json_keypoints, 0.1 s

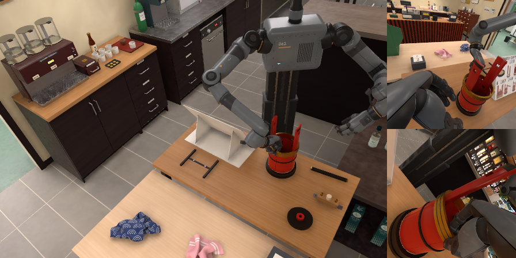R 458 -125 192, 12 35 -93, -81 58 11, 0, tips 18 38 123, 24 55 124, 6 55 125, -14 42 57. L 447 171 341, -56 -37 -74, -71 68 20, 32, tips 17 -22 124, 26 -71 124, 6 -71 125, -13 -40 66. Base. Camera 1499 -365 1361, -73 -11 -68, -4 99 -12
{"right": {"points": [443.2, -167.8, 303.2, 466.1, -131.3, 190.8, 449.6, -119.4, 193.1], "thumb": [17.5, 37.9, 123.0], "index": [24.2, 55.2, 124.4], "middle": [5.6, 54.6, 124.5], "ring": [-13.5, 42.4, 56.9]}, "left": {"points": [514.4, 215.8, 429.7, 428.2, 189.2, 346.4, 465.2, 153.5, 336.0], "thumb": [16.9, -22.1, 123.7], "index": [25.7, -70.8, 124.3], "middle": [5.6, -71.2, 124.7], "ring": [-13.1, -40.2, 66.4]}, "base": [0.0, 0.0, 0.000]}

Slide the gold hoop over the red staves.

{"right": {"points": [442.2, -167.6, 309.0, 465.2, -130.9, 196.7, 449.0, -119.3, 198.9], "thumb": [22.0, 65.5, 110.7], "index": [22.3, 36.8, 115.8], "middle": [5.6, 38.4, 114.8], "ring": [-13.3, 41.6, 57.4]}, "left": {"points": [513.8, 215.9, 430.3, 427.7, 189.3, 346.9, 464.7, 153.7, 336.5], "thumb": [16.7, -21.9, 123.7], "index": [25.7, -70.9, 124.3], "middle": [5.6, -71.6, 124.7], "ring": [-13.4, -41.0, 65.6]}}
